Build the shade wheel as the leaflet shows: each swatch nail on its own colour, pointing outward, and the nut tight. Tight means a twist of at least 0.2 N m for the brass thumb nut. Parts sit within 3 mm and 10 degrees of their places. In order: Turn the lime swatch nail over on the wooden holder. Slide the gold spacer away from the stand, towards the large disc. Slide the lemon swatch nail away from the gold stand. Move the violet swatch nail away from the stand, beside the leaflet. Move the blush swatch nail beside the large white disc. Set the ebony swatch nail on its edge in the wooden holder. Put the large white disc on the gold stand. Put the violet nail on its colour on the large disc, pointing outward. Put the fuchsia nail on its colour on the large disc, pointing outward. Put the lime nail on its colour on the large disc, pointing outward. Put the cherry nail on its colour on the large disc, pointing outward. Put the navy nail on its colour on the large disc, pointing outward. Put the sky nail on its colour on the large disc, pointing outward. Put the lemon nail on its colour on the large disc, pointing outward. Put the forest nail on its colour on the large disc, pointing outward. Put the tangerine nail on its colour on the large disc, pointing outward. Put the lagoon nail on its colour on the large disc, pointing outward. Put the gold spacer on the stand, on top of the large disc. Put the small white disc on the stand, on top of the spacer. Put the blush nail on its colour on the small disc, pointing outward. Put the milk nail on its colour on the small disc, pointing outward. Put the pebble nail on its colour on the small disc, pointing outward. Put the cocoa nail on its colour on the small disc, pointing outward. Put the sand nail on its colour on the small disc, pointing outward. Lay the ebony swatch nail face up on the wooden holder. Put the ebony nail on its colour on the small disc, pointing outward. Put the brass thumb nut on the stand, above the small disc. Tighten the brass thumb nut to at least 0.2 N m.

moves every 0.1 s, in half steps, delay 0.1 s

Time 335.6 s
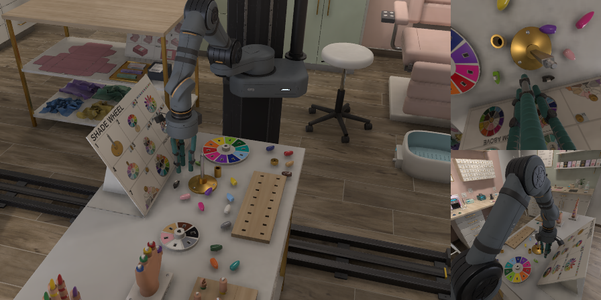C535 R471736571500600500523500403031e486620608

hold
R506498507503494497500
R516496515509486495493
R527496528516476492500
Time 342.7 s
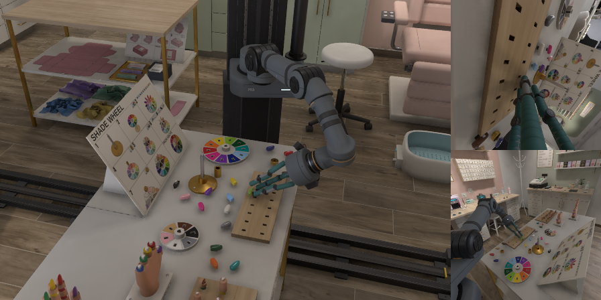C535 R530734542426564520447461425024e565656575

R490486504493502474500
R491496505492502467500
R490502504491500464500
R490502504491500464500
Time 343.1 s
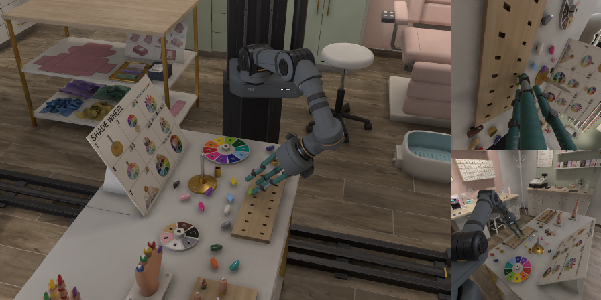C535 R528732543441579516439469427044e553642579

R491502505491502464500
R491502505492502462500
R490502504492500462500
R490502504491500464500
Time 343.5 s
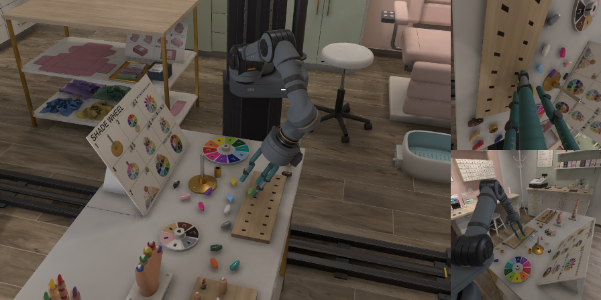C535 R526732544463593510433481429051e538631585

R492502503491500464500
R492500503492500462500
R490500503492500462500
R490500504491500464500
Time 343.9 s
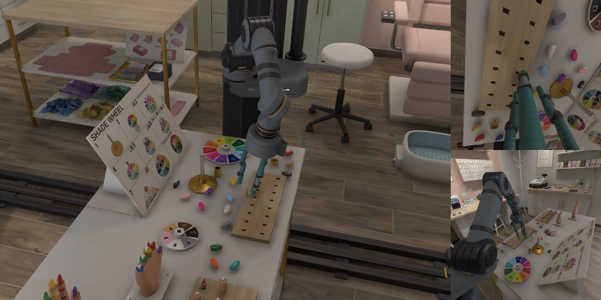C535 R524733545489599503430494429051e523625591

R491500505491500464500
R492500503491500464500
R492504503493500469500
R493506501495500476500
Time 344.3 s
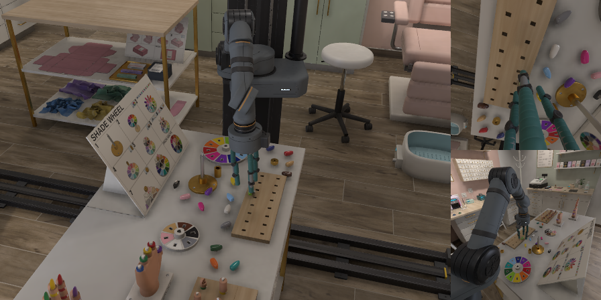C535 R522733545514599496429507429051e510624596

R497508501498500484500
R500508500499500491500
R500506500
hold
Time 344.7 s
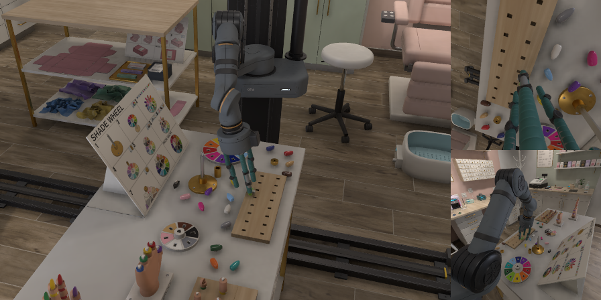C535 R521734545523597494430512429051e506626596

hold
R500502500
R501510498
R501518498
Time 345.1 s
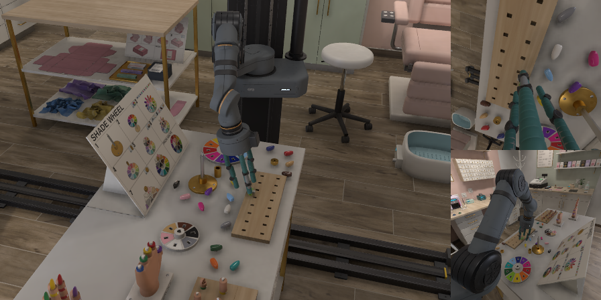C535 R521735545524597494430512429051e506626595

R501522498
R501520498498500499460
R502514501498500499460
R500506500499500502460
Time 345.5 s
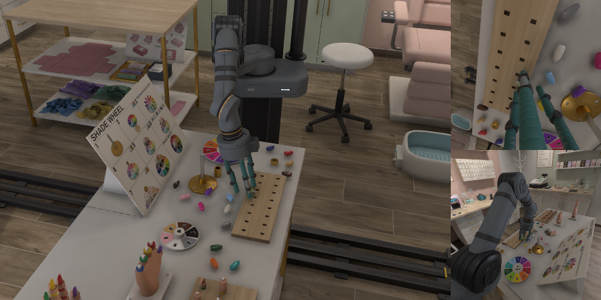C535 R522739545524597493431512429044e506628594

R500502500500500500460
R500500500500500500490
R498500499500500500490
R500500500500500500490
